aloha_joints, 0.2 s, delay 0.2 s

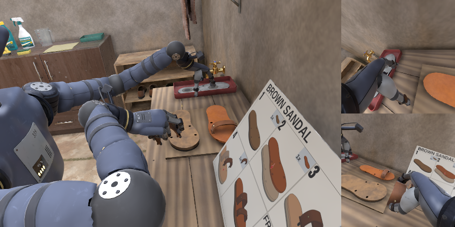R joints 100 19 -90 130 -140 93 -58, 455 58 123, 33 37 -87, 95 -11 31, 61, tips 15 9 124, 24 85 125, 6 85 125, -10 43 55, -22 42 50. L joints 65 48 -40 84 40 -90 56, 658 401 81, 9 -11 -99, -80 -60 -1, 96, tips 15 11 123, 24 -105 125, 6 -106 125, -10 -40 66, -21 -39 60. Torso joints 446. Camera 440 -524 518, 5 87 -50, 98 -13 -12
[1.139, 0.844, -0.700, 1.467, 0.700, -1.577, 0.976, 1.00, 0.015, 0.011, 0.123, 0.024, -0.105, 0.125, 0.006, -0.106, 0.125, -0.010, -0.040, 0.066, -0.021, -0.039, 0.060, 1.745, 0.329, -1.573, 2.267, -2.441, 1.617, -1.006, 0.63, 0.015, 0.009, 0.124, 0.024, 0.085, 0.125, 0.006, 0.085, 0.125, -0.010, 0.043, 0.055, -0.022, 0.042, 0.050, 0.446]

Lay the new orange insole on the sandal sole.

[1.120, 0.808, -0.689, 1.525, 0.817, -1.505, 0.794, 1.00, 0.016, 0.011, 0.123, 0.024, -0.104, 0.124, 0.006, -0.105, 0.125, -0.010, -0.040, 0.066, -0.021, -0.039, 0.060, 1.744, 0.329, -1.573, 2.267, -2.441, 1.618, -1.005, 0.48, 0.018, 0.047, 0.116, 0.023, 0.065, 0.123, 0.006, 0.067, 0.121, -0.010, 0.044, 0.055, -0.022, 0.042, 0.050, 0.446]
